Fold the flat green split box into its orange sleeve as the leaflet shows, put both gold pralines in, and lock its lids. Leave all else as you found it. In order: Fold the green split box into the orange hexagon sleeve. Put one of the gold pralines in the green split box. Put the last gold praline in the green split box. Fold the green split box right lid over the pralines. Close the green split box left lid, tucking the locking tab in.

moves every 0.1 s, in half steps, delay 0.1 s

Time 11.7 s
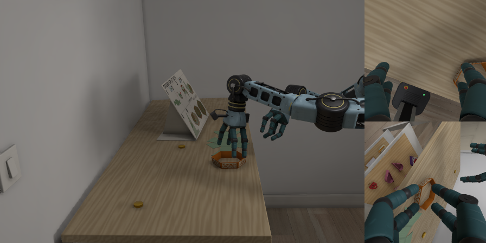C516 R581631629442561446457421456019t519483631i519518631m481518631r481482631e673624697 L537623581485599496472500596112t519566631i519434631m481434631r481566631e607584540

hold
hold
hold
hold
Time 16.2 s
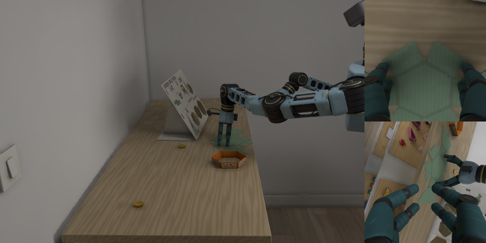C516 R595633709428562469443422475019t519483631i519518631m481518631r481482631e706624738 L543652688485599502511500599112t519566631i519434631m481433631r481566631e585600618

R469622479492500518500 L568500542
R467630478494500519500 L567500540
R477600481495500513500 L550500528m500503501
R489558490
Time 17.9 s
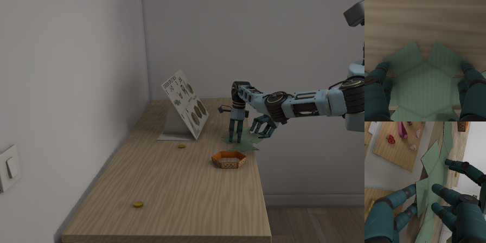C516 R581653702421551466453414480019t519482631i519518631m481518631r481482631e700636728 L554652695485599502511500599112t519566631i519434631m481434631r481566631e588601622

R479458488
R469464485
R468474483
R473484487
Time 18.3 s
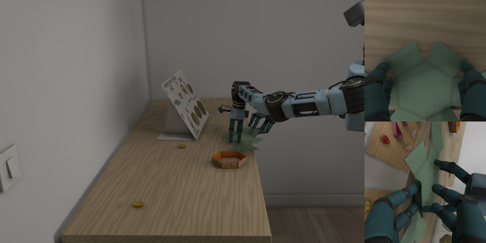C516 R577646700421550465454413480020t519482631i519518631m481518631r481481632e694636728 L554652695485599502511500599112t519566631i519434631m481434631r481566631e588601622

R486492491501500498500t500500501
R508504501502500494500r500501499
R525514508506500489500 Lr500498501
R532528513508500482500
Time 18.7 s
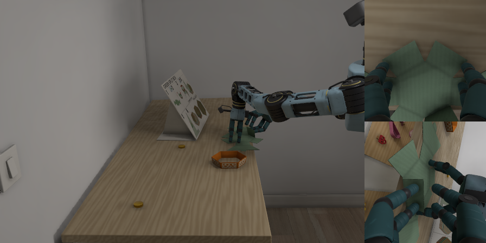C516 R575645699421551466453414480020t519482632i519518631m481518631r481482631e693635728 L554652695485599502511500599112t519566631i519434631m481434631r481566631e588601622

R528536510510500478500t500500499
R519530506508500482500
hold
hold
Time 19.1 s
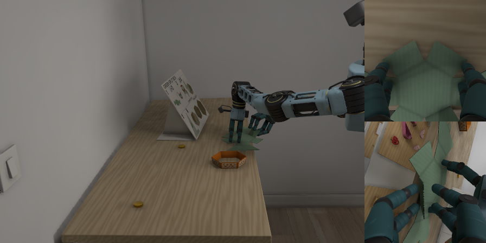C516 R579650701427560468445420476020t519482631i519518631m481518631r481482631e693634729 L554652695485599502511500599112t519566631i519434631m481434631r481566631e588601622

hold
R501500498
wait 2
R501502496501500496500t500504501i500494500m500494500r500504501 Lt500494500i500506500m500508501r500492501
R501504496502500494500 L501494498t500488500i500512500m500513500r500487500
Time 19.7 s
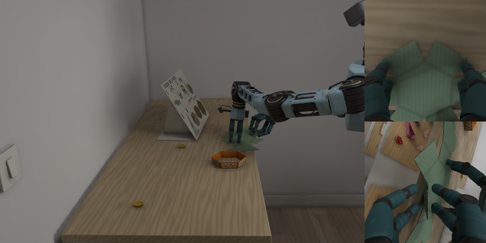C516 R580651702428561468444421475020t519482631i519518631m481518631r481482631e693634729 L554652695485599502511500599112t519566631i519434631m481434631r481566631e588601622

Rt500505500i500494500m500494500r500504500 L501460498t500488500i500512500
Rt500506500i500494500m500494500r500505500 L501422498t500489500i500511500m500512500r500488500
Rt500506500i500494500m500494500r500506500 L501388498t500489500i500511500m500511500r500489500
Rt500506500i500494500m500494500 L501376496t500489500i500511500m500512500r500488500
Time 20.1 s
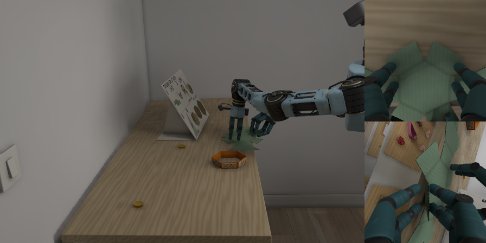C516 R580651701429563469442423475005t519489631i519511631m481511631r481488631e692634729 L554645695485599502511500599087t519551631i519448631m481448631r481552631e587597622

Rt500506500i500494500m500494500r500505500 L501376492t500489500i500511500m500512500r500489500
R501496498t500503500r500506500 L499384483t500489500i500511500m500511500r500489500
R501480498497500508500t500511495i500484492m500485492r500515493 L492402461499500497500t500489500i500511500m500512500r500489500e482454479
R501462498495500515500t500520487i500470479m500471480r500529481 L486424436t500488500i500511500m500512500r500488500
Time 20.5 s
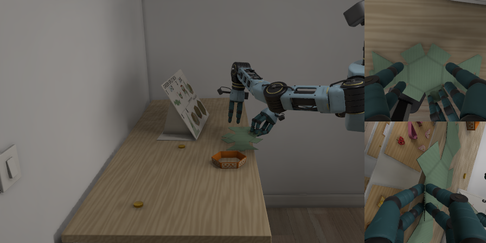C516 R580651701429563469442423475000t519493632i519507632m481507632r481492632e692634729 L554628694485599502511500599063t519539631i519459631m481460631r481541631e587590622

R501448498491500520500t500527480i500461466m500462467r500538468 L477448406498498493500t500488500i500512500m500512500r500488500
R501444496490500524500i500462468r500536470 L472466385499500491500t500487500i500512500m500512500r500488500
R499444489490500524500t500526483m500463469 L468478371499500491500t500494500i500513500m500512500r500488500
R495450477490500522500t500525483i500463469 L466484366499500491500t500494500i500506500m500506500r500494500e457512390
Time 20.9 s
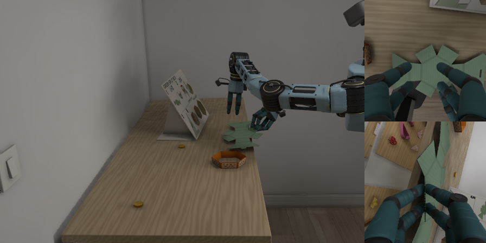C516 R580643701423554466450416478000t519494630i519505631m481505631r481494631e696634730 L550617680487599502511499599032t519522632i519474632m481475631r481526631e578589608

R489458458 L466486364497500490500i500506500m500505500r500494500e464492384
R483466437 L466484364497500490500t500492498i500509497m500508497r500492497e470470378
R478474421 L466484364497500490500t500499500i500503500m500502500r500497500e478458378
R475478411e465514478 L466486364498500489500t500501500e491450379
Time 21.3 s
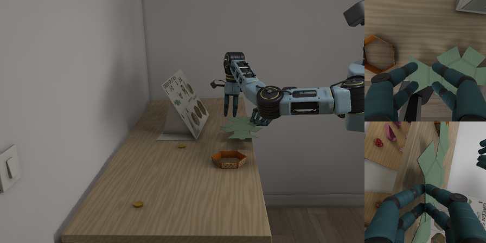C516 R578637695419547464457412481000t519494630i519505631m481505631r481494631e692636727 L545615659491600502512499599016t519515631i519483631m481483630r481517630e573587588

R474480409e445522458 L466486364498500489500i500498501m500498501r500502501e499456386
R474480409 L468484364498500489500e506466396
R475480407 L467484366497498490500e515474401
R475480407 L469484373499498491500e517482413
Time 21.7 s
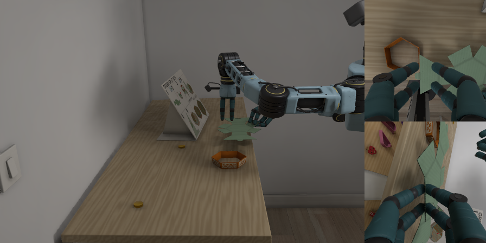C516 R573634680419547464457412481000t519494630i519505631m481505631r481494631e683639720 L539612638497600501512500599019t519518631i519482631m481482631r481518631e573581570

R475480407 L479490408
R477482414499500502500 L490492448499500496500
R483486437
hold
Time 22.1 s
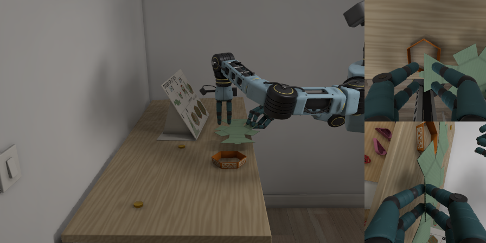C516 R569631667419547465457412481000t519494630i519505631m481505631r481494631e676641714 L536611624500600501511499599020t519518631i519482631m481482631r481518631e575580563

hold
hold
hold
hold
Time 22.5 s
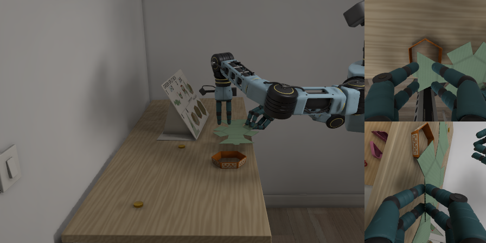C516 R568630663419546464458411482000t519494630i519505631m481505631r481494631e674641712 L535611624500600500511500599020t519518631i519482631m481482631r481518631e575579563

hold
R503500503 L503498503
R505500504 L505498504
hold
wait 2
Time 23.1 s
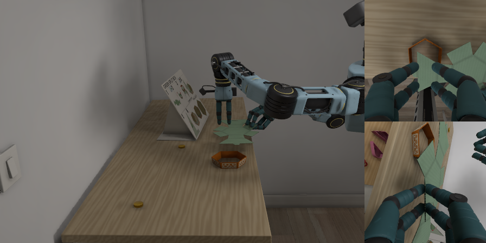C516 R568631663419546464458411482000t519494630i519505631m481505631r481494631e674641712 L536611624500600500511500599020t519518631i519482631m481482631r481518631e575579563

hold
R488504466t500525484i500463468
R476510433501500498500
R466514402
R462514390501498498500
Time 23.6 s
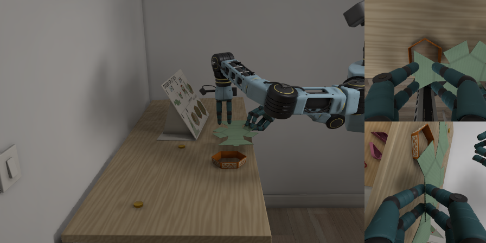C516 R566631660419546464457411482000t519494630i519505631m481505631r481494631e672641709 L536611624500600500511500599020t519518631i519482631m481482631r481518631e575579563

R462514388503498499500
R463514390501498498500 L504504501
R469520405 L508536501
R476528422501500498500 L513574500
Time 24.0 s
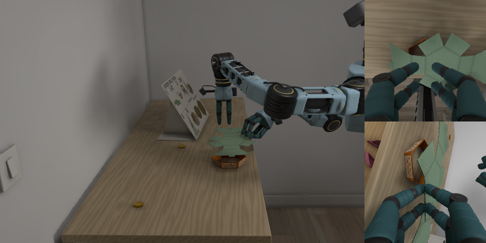C516 R560634642420548464456412480000t519494630i519505631m481505631r481494631e663640698 L536611624500600500511500599020t519518631i519482631m481482631r481518631e575579563

R486538449 L517604499
R493546472 L519618500
R499546489 L519620500500498500500
R503542497 L518618502
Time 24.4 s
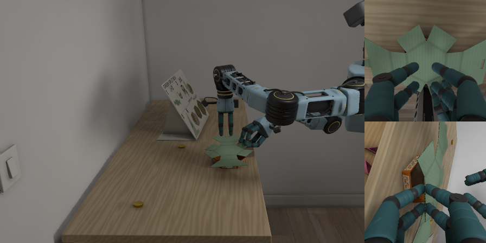C516 R556640632420549464455413480000t519494630i519505631m481505631r481494631e660640691 L537625624500600500511500599020t519518631i519482631m481482631r481518631e576585560

R504528499 L515598501e506530487
L511574499e505520491
L506542500e501506498
Le500502500
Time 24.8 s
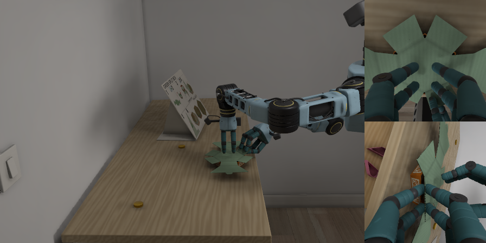C516 R556645632420549464455413480000t519494630i519505631m481505631r481494631e662641690 L539643624500600500510500599020t519518631i519482631m481482631r481518631e577591557

Rt500524485
L502498501
hold
hold
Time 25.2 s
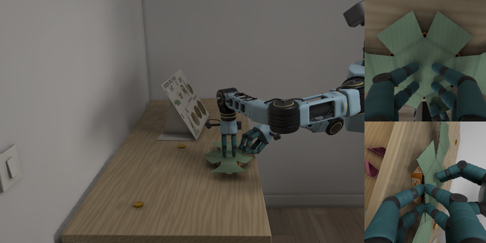C516 R556645632420549464455413480000t519494630i519505631m481505631r481494631e662641690 L540644624500600500510500599020t519518631i519482631m481482631r481518631e577590557

R502502501t500513494i500478487m500479487r500521488 L502506501
R502504501t500501500i500501500m500499500r500499500 L502514501
Rt500498500i500502500m500502500r500498500 L502516501
Rt500496500i500504500m500504500r500496500
Rt500491499i500510499m500510499r500491499
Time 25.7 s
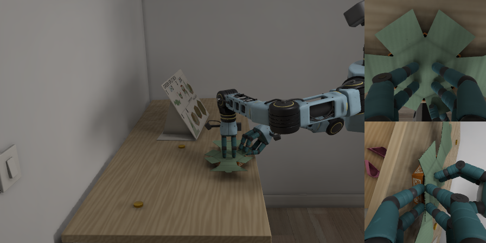C516 R556646632420549464455413480001t519491631i519508631m481508631r481491631e662641690 L539646624500600500510500599020t519518631i519482631m481482631r481518631e577591557

R504498501t500490500i500511499m500512499r500491500 L502508501
R518488508t500494500i500507500m500508500r500494500
R537476517m500503500 L502510501
R549464523 L502514501
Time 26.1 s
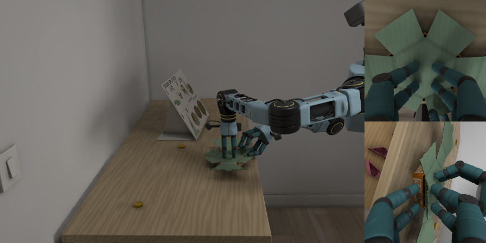C516 R558645632420549464455413480018t519483631i519517631m481517631r481483631e663641690 L539646624500600500510500599020t519518631i519482631m481482631r481518631e577591557

R550462526 L502516501
R538472519 Lt500501500
hold
hold
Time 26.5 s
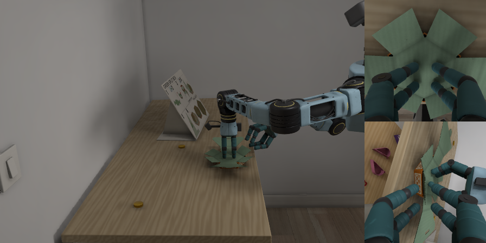C516 R565640636420549464456413480018t519483631i519517631m481517631r481483631e667643695 L539646624500600500510500599020t519518631i519482631m481482631r481518631e577591558

R502498501 L503514499
hold
hold
R522488510 L503520499
R543480521 L502526501t500501501
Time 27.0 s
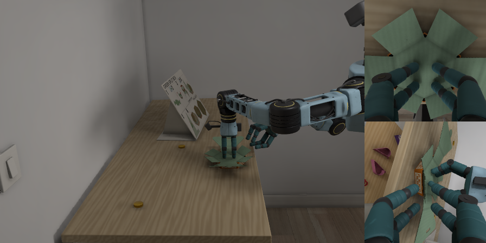C516 R565640636420549464455413480018t519483631i519517631m481517631r481483631e667643695 L539646624500600500510500599020t519518631i519482631m481482631r481518631e577591557

R562472530 L502534501
R566472531 L502540501i500499501r500499501
R547480522 L502542501
R528488512 L501534498m500499501
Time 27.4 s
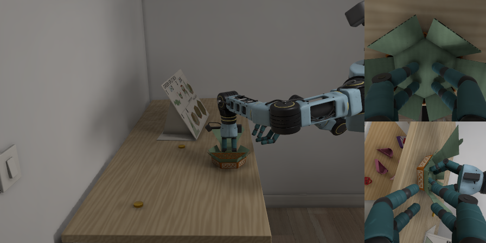C516 R573636639420549464456413480018t519483631i519517631m481517631r481483631e672645699 L540648624500600500510500599020t519518631i519482631m481482631r481518631e577592558

L503518499
hold
hold
Lm500501500
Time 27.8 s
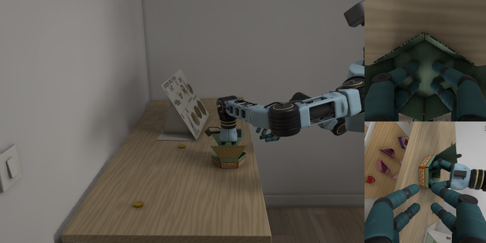C516 R577635641420549464455413480018t519483631i519517631m481517631r481483631e674646700 L539652624500600500510500599020t519518631i519482631m481482631r481518632e577593558

hold
Lr500501500
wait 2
R493498532484518497500t500490500i500510500m500510500r500490500 L504466499t500510500i500489500m500490500r500511500
R485496563467536493500 L502424501t500512499i500487499m500488499r500513499
R480494588453552490500 L493388502i500489499m500490499r500510499
R482494597447558488500 L482382502501500503500t500502500i500497500m500497500r500503500
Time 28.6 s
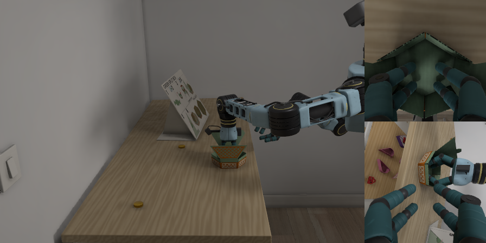C516 R575634646418548468452413494034t519474631i519525631m481525631r481476631e677647698 L539646624500600500510500599039t519528631i519473631m481474631r481527631e577591557

R481494599447560488500 L456406504502502513500t500498500i500501500r500499500
R477496600445562488500 L427436503502504524500
R476496602448562486500 L399466504505506534500m500501500
R476494602446562486500 L382484500506508538500i500501500e494490519
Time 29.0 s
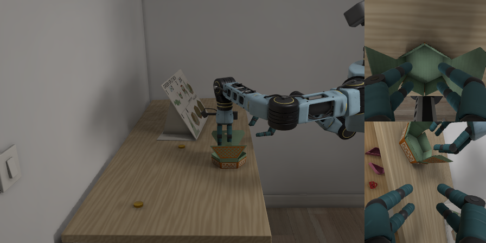C516 R572634660414546479450419529038t519473631i519527631m481527631r481473631e680649694 L533633625495600501511499599040t519528631i519472631m481472631r481528631e576588559

R477494600448562486500 L373494495507508542500e495492515
R478494600447564488500e473494455 L368498485508508545500
R477494600447564488500e465488480 L370498473507508547500
R477492600447564488500e458482507 L372498461507508547500
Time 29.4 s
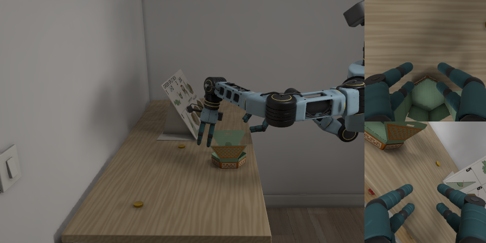C516 R567633678413550496463440570038t519473631i519527631m481527631r481473631e677649685 L510631624473596506516498599039t519527631i519473631m481473631r481528631e575586562

R476492602445562488500e450476517 L376500449507508547500
R476492602445562488500e445472513 L378500442507508547500
R476490602445562488500e443468519 L382502430507508547500
R477490600448562486500e438462515 L387500421507508547500
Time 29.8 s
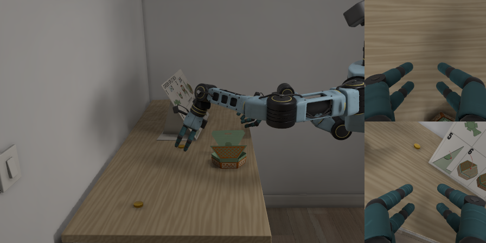C516 R563632695418557509487467593038t519473631i519527631m481527631r481473631e669645687 L490631616451587512520498598039t519527631i519473631m481473631r481528631e575588560

R477490600448562486500e438456525 L392500414508506545500
R478492596449558487500e441454531 L400500415509506543500
R485492569463542492500 L430500434505504534500
R495494540 L462498462
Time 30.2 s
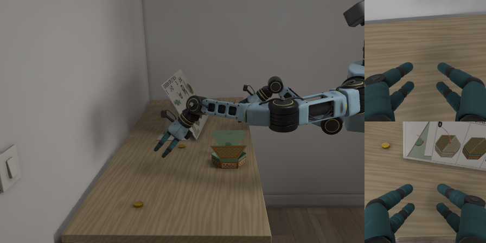C516 R559631710427567517518495598038t519473631i519527631m481527631r481473631e660639692 L472631604434573517524499597039t519527631i519473631m481473631r481528631e576591558

hold
R503498503500504500500 L499496496
R502498501
hold
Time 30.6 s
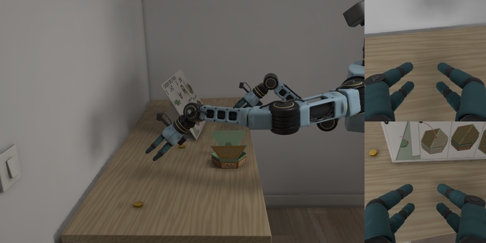C516 R558631713429568518525500597038t519473631i519527631m481527631r481473631e658638692 L469631600429568518525500597039t519527631i519473631m481473631r481528631e577591557

hold
B503503505
B510512519
B520524538
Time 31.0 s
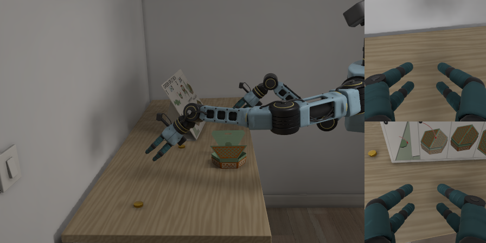C516 R557631712429568518524500597038t519473631i519527631m481527631r481473631e655638691 L468630598429568517524500597039t519527631i519473631m481473631r481528631e576591554

B528535553
B532539559
B530536555
R508496501 B523528543
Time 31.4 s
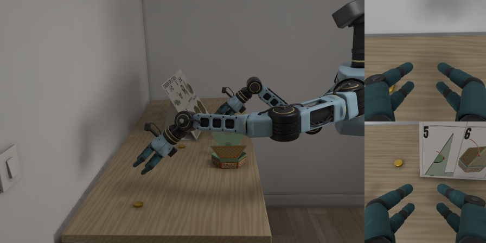C516 R531631690428568509512500599038t519473631i519527631m481527631r481473631e634638682 L458631566428568508512500599039t519527631i519473631m481473631r481528631e571591537

B513515524
hold
hold
hold
